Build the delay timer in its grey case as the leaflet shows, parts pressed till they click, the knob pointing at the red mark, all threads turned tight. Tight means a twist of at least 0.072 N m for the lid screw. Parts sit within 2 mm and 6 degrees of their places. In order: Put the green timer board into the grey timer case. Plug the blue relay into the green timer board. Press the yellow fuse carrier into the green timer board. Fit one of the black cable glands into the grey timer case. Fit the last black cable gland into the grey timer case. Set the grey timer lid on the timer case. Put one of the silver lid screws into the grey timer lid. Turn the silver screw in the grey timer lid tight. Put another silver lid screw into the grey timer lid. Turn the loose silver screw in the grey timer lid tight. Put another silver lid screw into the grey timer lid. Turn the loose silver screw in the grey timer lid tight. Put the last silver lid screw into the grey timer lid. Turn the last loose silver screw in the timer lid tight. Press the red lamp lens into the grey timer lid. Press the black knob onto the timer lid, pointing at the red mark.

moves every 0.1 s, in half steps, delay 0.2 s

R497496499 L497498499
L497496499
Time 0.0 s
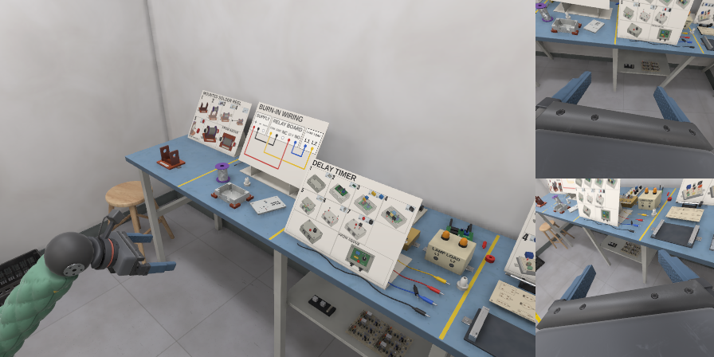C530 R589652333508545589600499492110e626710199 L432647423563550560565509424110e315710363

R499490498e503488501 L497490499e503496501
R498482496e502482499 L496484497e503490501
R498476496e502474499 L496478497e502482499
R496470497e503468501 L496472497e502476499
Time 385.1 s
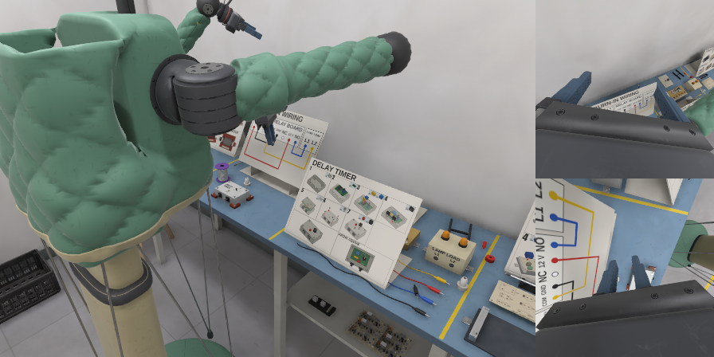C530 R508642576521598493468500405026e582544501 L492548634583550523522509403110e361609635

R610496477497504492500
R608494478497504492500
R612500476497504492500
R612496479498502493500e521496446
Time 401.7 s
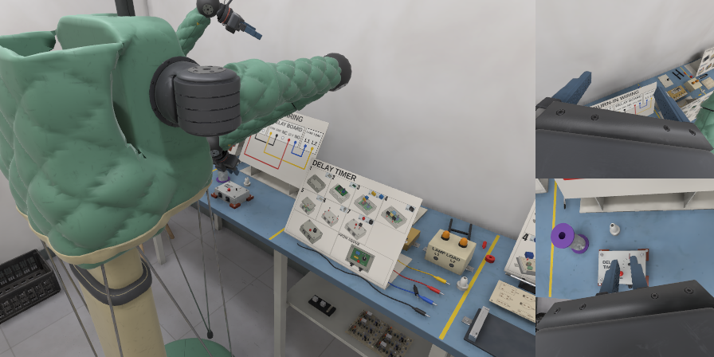C530 R467672580532582548584500445019e555558533 L492548634583550523522509403110e362610635

R545396489500514500500e534428461
R549402487500516500500e535432457
R553410485500516500500e538438451
R559420485500514500500e540444445
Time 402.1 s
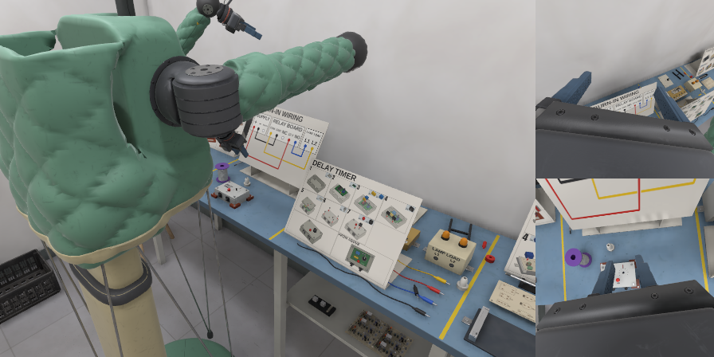C530 R477650578537581545578500437036e563542525 L492548634583550523522509403110e361610635

R567426484500514500500e544448438
R571440483498514499500e547458435
R580450482498514499500e545466430
R587462480500514500500e543474426
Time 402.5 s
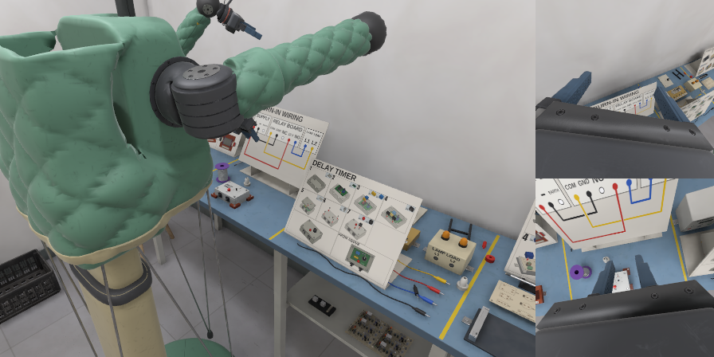C530 R490634576541582541570500429036e572530511 L492548634583550523522509403110e361610635

R595468480501516498500e549478420
R601480477500516500500e546488418
R605490475500514500500e547496413
R607494475500514500500e544500414
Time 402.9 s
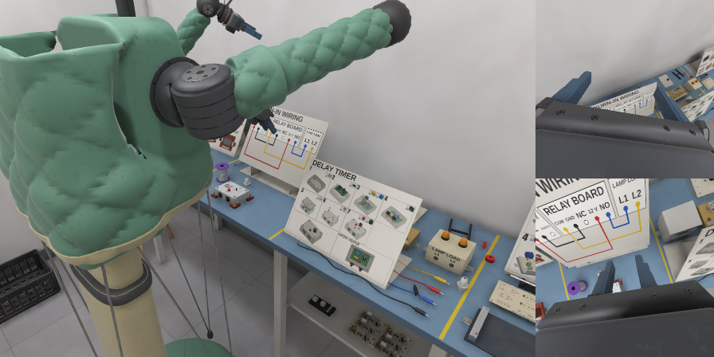C530 R509627572545581536562500422036e582524494 L492548634583550523522509403110e361610635

R612496473501514498500e538500414
R613498474501514498500e536504414
R613498474500514500500e531506416
R609496476500514500500e525510426
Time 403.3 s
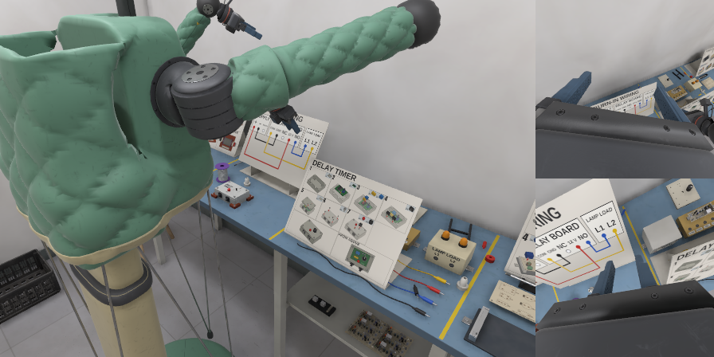C530 R532626567549581532554500416036e591523474 L492548634583550523522509403110e361610635

R610498475498514499500e524510428
R613498474500516500500e520510429
R613496474500516500500e516508434
R610496474501514498500e513510440
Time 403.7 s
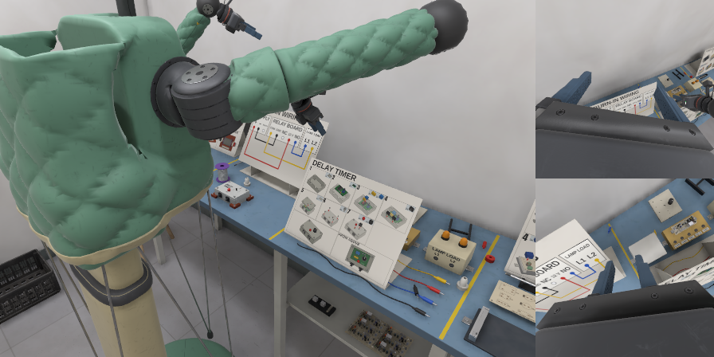C530 R556626563552582526545500411036e596524457 L492548634583550523522509403110e361610635

R612496473501514498500e512512441
R610498474500514500500e515534441
R609498476500514500500e516552442
R610502474500514500500e511542454
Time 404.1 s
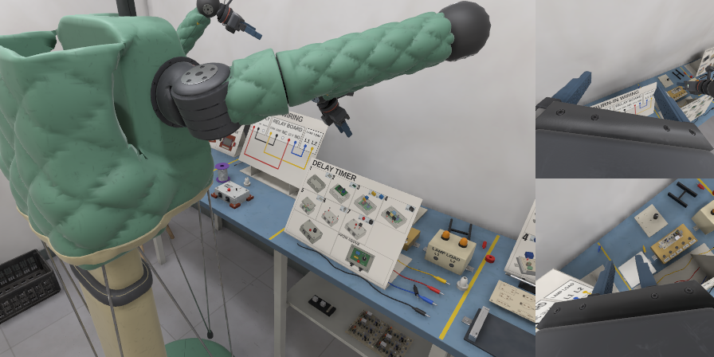C530 R580626558554581521535500406036e599526442 L492548634583550523522509403110e361610635

R607504475501514498500e505522470
R598512477501514498500e503518484
R588520479501514498500e504522493
R584534480498516499500e505528507
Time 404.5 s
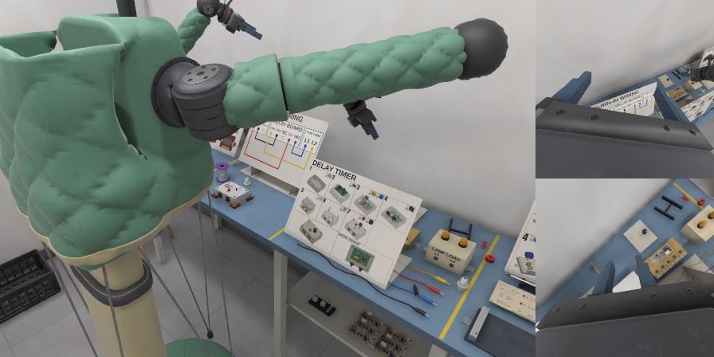C530 R603627553556582515525500403036e601532432 L493548633583550523522509403110e361610635

R574544482498514499500e505530512
R566556483500514500500e504534522
R560564483501516498500e505540528
R552578487501516498500e505548534
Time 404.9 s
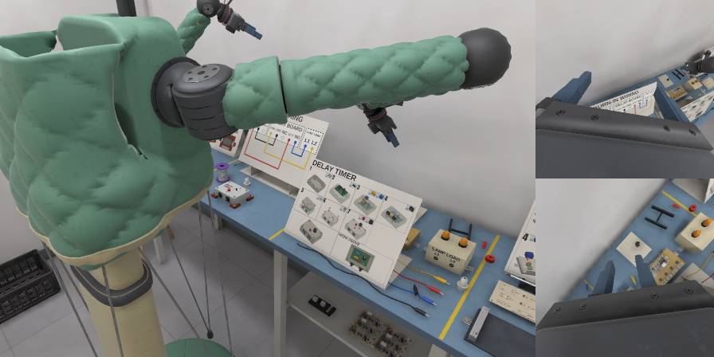C530 R620636550557582508515500401036e602537431 L493548633583550523522509403110e361610635

R543586487501514498500e503550545
R536594489500514500500e502556549
R532602491500514500500e501566554
R531606490500516500500e499568555
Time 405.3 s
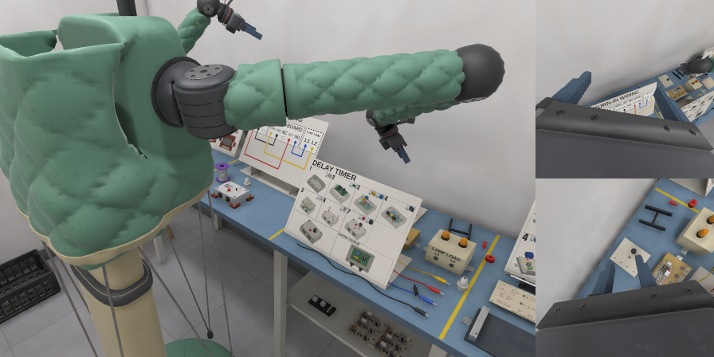C530 R631653547558581502504500400036e602546436 L493548633583550523522509403110e361610635

R528604490501514498500
R525598490501514498500e494590540
R524584491500512500500e492586533
R518568492500510500500
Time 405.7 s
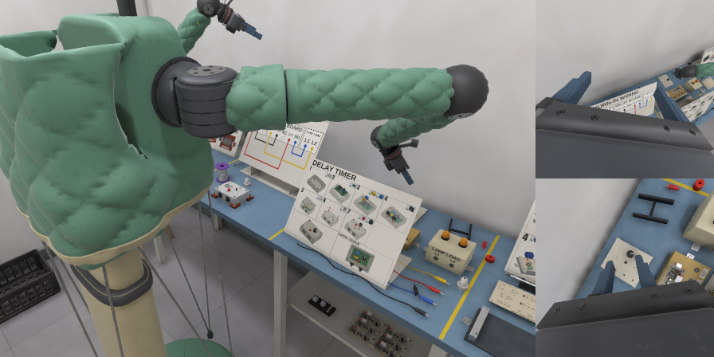C530 R638676545558581496493500400036e602561443 L493548634583550523522509403110e360610635

R512550495501506498500
R510532495501504498500
R505522497
R504516498
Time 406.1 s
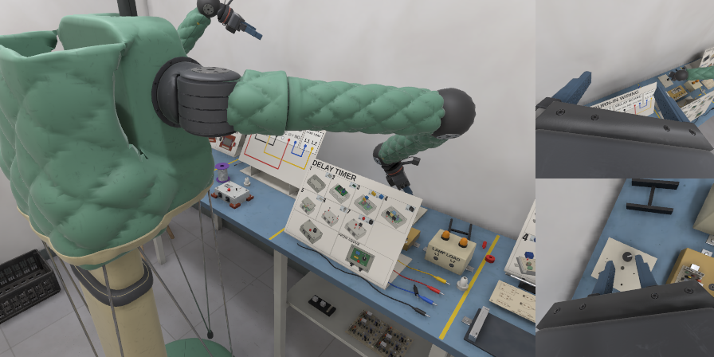C530 R642690544558581492486500401036e601570446 L493548633583550523522509403110e360610635

R501514498
R501506498
R500500497
hold
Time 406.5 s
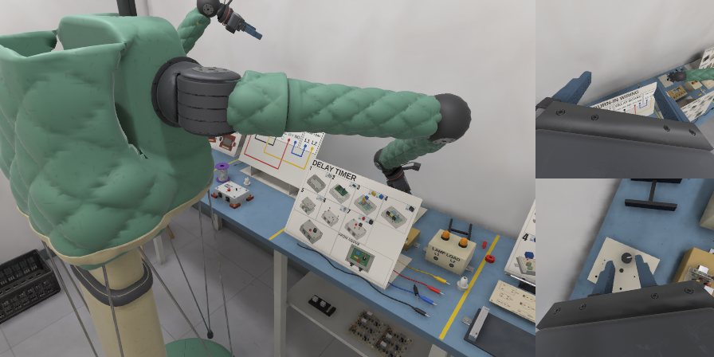C530 R643694544558581492485500401036e601572447 L492548633583550523522509403110e360610635

hold
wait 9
R504506498500498500500
R511518496
R517528493500496500500
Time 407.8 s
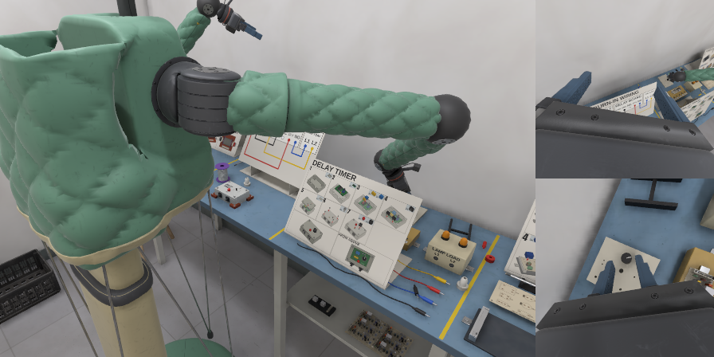C530 R643694544558581492486500401036e600572447 L493548633583550523522509403110e360610635

R518530495500496500500
R515526495500496500500e493522526
R508524497
R503518497
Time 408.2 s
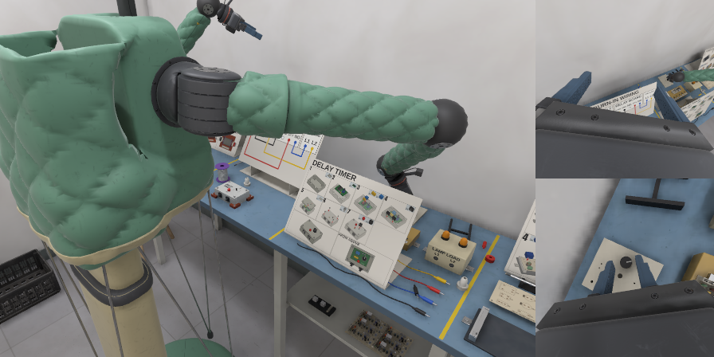C530 R647701544558581493488500401036e600576449 L493548633583550523522509403110e360610635

R500512497
hold
hold
R498496499500500500463
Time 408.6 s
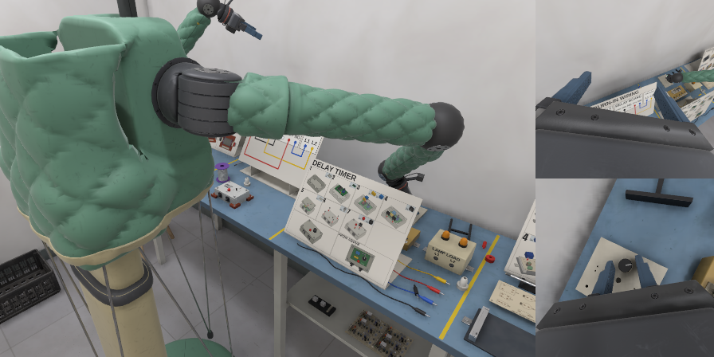C530 R648705543558581493489500401036e599578450 L493548633583550523522509403110e361610635

R498498499
hold
hold
hold
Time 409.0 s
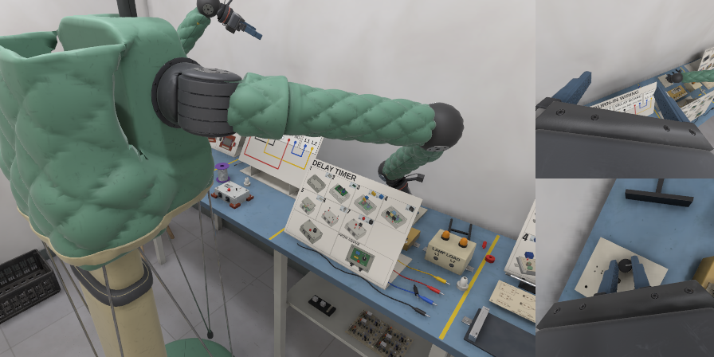C530 R648705543558581493489500401022e599578450 L492548633583550523522509403110e361610635

hold
R498484499
R497468500
R492448501500494500500
R480436501500488500500e506468490
R472414505500480500500e509450481
